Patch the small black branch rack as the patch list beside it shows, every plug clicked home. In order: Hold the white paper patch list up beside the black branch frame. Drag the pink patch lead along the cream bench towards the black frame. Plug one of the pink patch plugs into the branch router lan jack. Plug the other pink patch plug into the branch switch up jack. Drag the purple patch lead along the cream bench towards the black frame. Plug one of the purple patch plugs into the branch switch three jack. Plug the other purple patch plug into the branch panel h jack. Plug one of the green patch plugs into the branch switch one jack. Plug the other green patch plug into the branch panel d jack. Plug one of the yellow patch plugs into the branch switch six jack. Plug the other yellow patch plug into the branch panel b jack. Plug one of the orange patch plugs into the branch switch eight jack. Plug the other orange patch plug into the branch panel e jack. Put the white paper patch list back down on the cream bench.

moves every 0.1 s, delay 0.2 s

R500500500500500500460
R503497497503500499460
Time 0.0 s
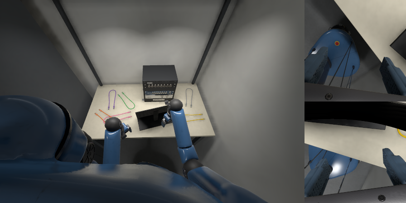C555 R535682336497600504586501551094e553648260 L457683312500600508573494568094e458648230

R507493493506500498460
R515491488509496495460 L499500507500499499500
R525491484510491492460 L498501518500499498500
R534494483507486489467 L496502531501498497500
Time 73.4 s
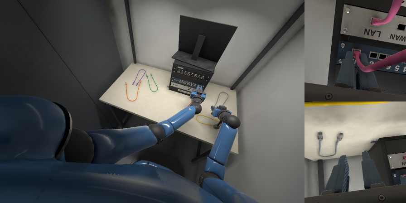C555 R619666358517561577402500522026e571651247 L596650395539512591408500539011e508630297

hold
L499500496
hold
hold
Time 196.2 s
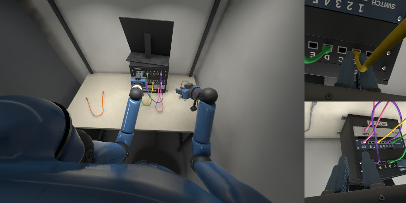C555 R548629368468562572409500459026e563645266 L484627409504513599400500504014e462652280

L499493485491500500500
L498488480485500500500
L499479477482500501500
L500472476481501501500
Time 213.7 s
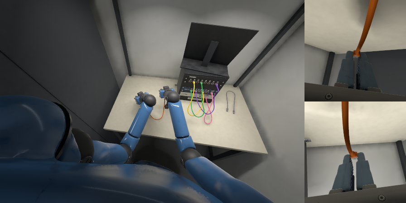C555 R530652390486560579402500482011e552643270 L482662382461564566414500449011e467652278

R540468488501507500500 L547476494500514500500
R540469488501507500500 L547476494500515500500
R541471488501507499500 L547476494500515499500
R542474487500507499500 L547476493500515499500
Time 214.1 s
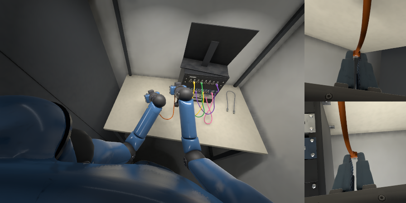C555 R547637385495559580400501493011e557644270 L503652379476564573405500469011e473650281

R542476487501506500500 L547475493500515500500
R542479487501506500500 L547476493500514500500
R543483487501507499500 L547476492501514500500
R544487486502507499500 L547475492501514500500
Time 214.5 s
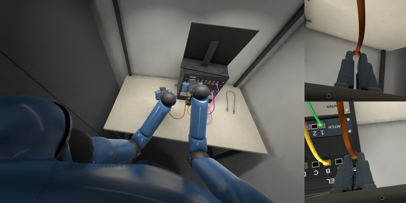C555 R568625378504558581400501504011e562643270 L527639375495564577400500494011e482648285

R545492485502507499500 L547475492500514499500
R546498485502507499500 L547475492500514499500
R545503486502506500500 L546476492501513500500
R541510488502505500500 L541479492501512500500
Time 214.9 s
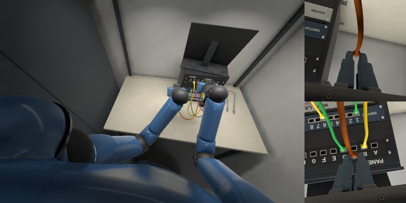C555 R588621372513556582401502515011e568644268 L548628372512564576401501515011e492642289

R535517490502505499500 L534483493500510500500
R522525495 L521489496500506499500
R509531499 L508494498
R502533502500501500500
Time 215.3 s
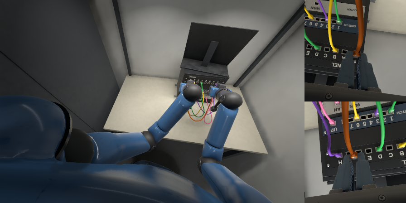C555 R603627368519553582402502521011e571647260 L562621369522563574404500529011e500638292

R500532503
R500525502
R500517501 L500500500
R500508500
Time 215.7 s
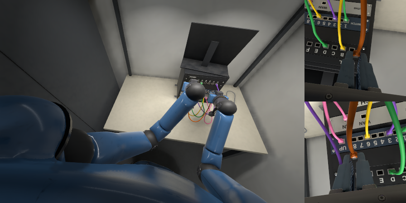C555 R604642369520553582402502522011e569649254 L563620368524563574404501529011e501637292

R500502500
hold
hold
R503505508504505498500
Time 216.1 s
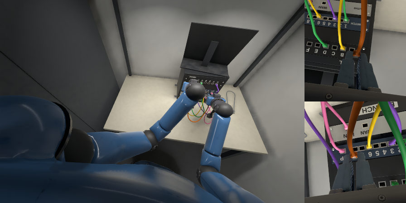C555 R604645369520553582402502522011e569650253 L563621369523563574404501529011e501637292

R505511515508511497500
R504513515509512497500
R503511513508510497500
R502507511
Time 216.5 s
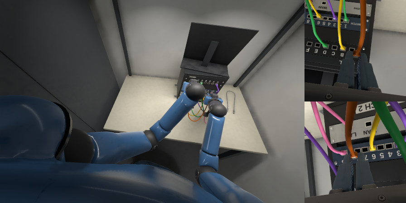C555 R606649374533544584407503536011e567650253 L563621369523563574404501529011e501637292

R501503509
R501501508
R501500508501501500500
R501499506
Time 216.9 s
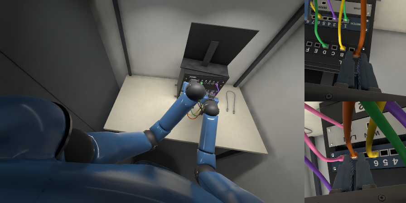C555 R607651379536541584408503538011e567650255 L563621369523563574404501529011e501637292

R500499504500500500500
R499500503
R498501503
R497501503500500500500
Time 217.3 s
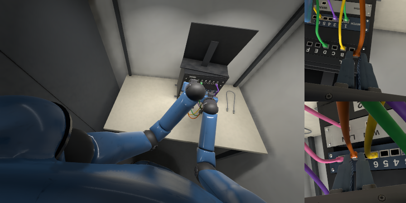C555 R607651380537541583408503539011e567649257 L563620369523563574404501529011e501637292

R497501503497499501500
R498500503492498502500
R498499504487498504500
R499498505485497505500
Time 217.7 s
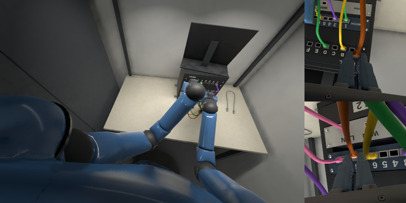C555 R606651380536547581408504538011e567648259 L563620369523563574404501529011e501637292

R500498505486495506500
R500498505491492506500
R501498504497491507500
R502499504501491506500
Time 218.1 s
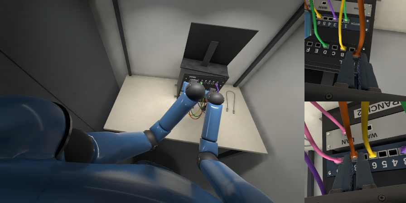C555 R607650381523566572405502530011e571644268 L563620369523563574404501529011e501637292

R502499502502491504500
R502499502503492500500
R501498502502494496500
R501498502501497496500
